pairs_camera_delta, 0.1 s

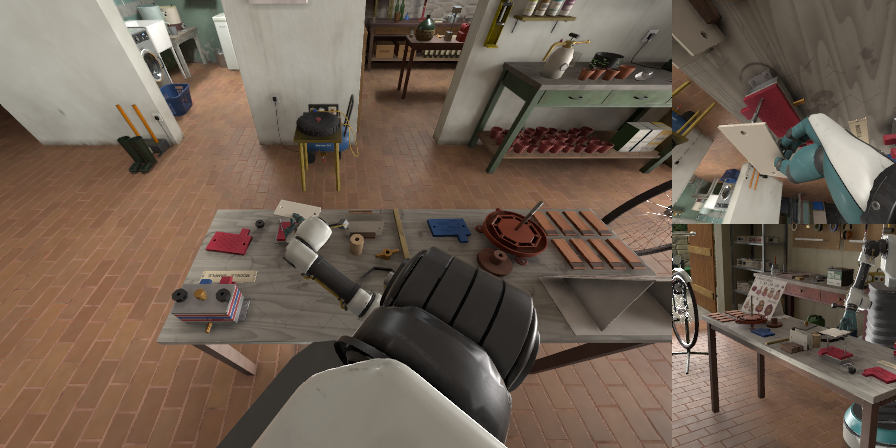R -139 -20 785, -44 -61 66, -11 77 63, 0, tips 15 39 124, 24 53 125, 5 54 125, -10 43 56, -22 42 51. Base. Head -50 49. Camera 729, 0 -66 -75

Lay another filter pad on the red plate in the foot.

position x=-4 y=+14 z=+9 rotation rx=+2.5 ry=-2.0 rz=-8.2 grip=+1 thumb thumb_x=+2 thumb_y=+14 thumb_z=-5 index index_x=-2 index_y=-7 index_z=-3 middle middle_x=+0 middle_y=-6 middle_z=-3 ring ring_x=+0 ring_y=-1 ring_z=+0 little little_x=+1 little_y=+0 little_z=+0 | base forward=+0 left=+0 turn_left=+0.0 | head pan=+0.1 tilt=+0.0
